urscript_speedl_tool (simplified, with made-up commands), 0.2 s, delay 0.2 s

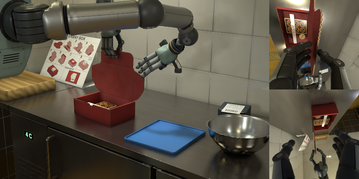R 74 390 1664, -57 67 48, -68 -5 -73, 113, tips 0 -67 145, 23 63 147, 0 64 147, -23 63 147. L -84 355 1814, 19 98 6, 66 -17 74, 15, tips 0 17 145, 23 -15 147, 0 -16 147, -23 -16 147. Base. Camera 632, 0 28 96, 100 0 0

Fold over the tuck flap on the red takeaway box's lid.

right: speedl(in_tool([0.000, 0.000, 0.000, 0.00, 0.00, 0.00]), a=5)
right: rq_move(43)
right: set_thumb([0.000, 0.008, 0.001])
right: set_index([0.000, 0.000, 0.000])
right: set_middle([0.000, 0.000, 0.000])
right: set_ring([0.000, 0.000, 0.000])
left: speedl(in_tool([0.000, 0.000, 0.000, 0.00, 0.00, 0.00]), a=5)
left: rq_move(243)
left: set_thumb([0.000, -0.005, 0.005])
left: set_index([0.000, 0.005, 0.002])
left: set_middle([0.000, 0.015, 0.002])
left: set_ring([0.000, 0.012, 0.002])
set_base([0.000, 0.000, 0.00])
